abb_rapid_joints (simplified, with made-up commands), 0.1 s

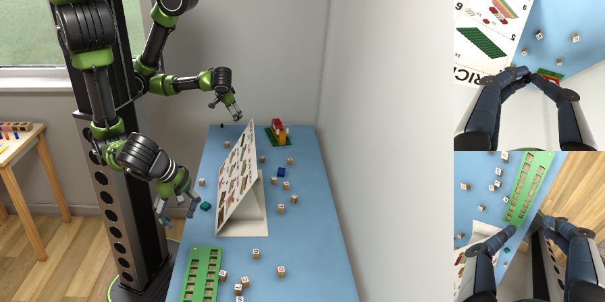R joints 34 -12 132 43 -109 114, 354 -322 1037, 1 0 -100, -64 -77 -1, 43, tips 0 -31 145, 12 30 147, -12 30 147. L joints 7 -37 139 -47 -111 -53, 226 351 1001, 25 30 -92, -76 65 1, 3, tips 0 10 144, 12 -10 146, -12 -11 146. Torso joints 752. Base. Camera 796 -922 1693, -37 76 -53, 91 42 -3
T_ROB_R: MoveAbsJ [34.5,-11.6,132.1,43.1,-109.4,114.3], v10, fine, tool0;
T_ROB_R: g_MoveTo 43.4;
T_ROB_R: Set_thumb [0.0,-30.9,145.5];
T_ROB_R: Set_index [11.5,29.6,146.8];
T_ROB_R: Set_middle [-11.5,29.6,146.7];
T_ROB_L: MoveAbsJ [6.8,-37.4,139.1,-46.6,-110.8,-52.8], v10, fine, tool0;
T_ROB_L: g_MoveTo 3.4;
T_ROB_L: Set_thumb [0.0,10.1,144.2];
T_ROB_L: Set_index [11.5,-9.9,145.8];
T_ROB_L: Set_middle [-11.5,-10.9,145.7];
Set_torso [752.1];
Set_base [0.0,0.0,0.0];

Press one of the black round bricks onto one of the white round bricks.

T_ROB_R: g_MoveTo 44.3;
T_ROB_R: Set_thumb [0.0,-31.1,145.5];
T_ROB_R: Set_index [11.5,30.5,147.0];
T_ROB_R: Set_middle [-11.5,30.5,147.0];
T_ROB_L: MoveAbsJ [4.2,-31.5,138.4,-57.7,-111.5,-68.6], v500, fine, tool0;
T_ROB_L: g_MoveTo 0.0;
T_ROB_L: Set_thumb [0.0,2.9,141.3];
T_ROB_L: Set_index [11.5,-3.7,143.0];
T_ROB_L: Set_middle [-11.5,-4.6,143.4];
Set_base [0.1,-0.1,0.0];
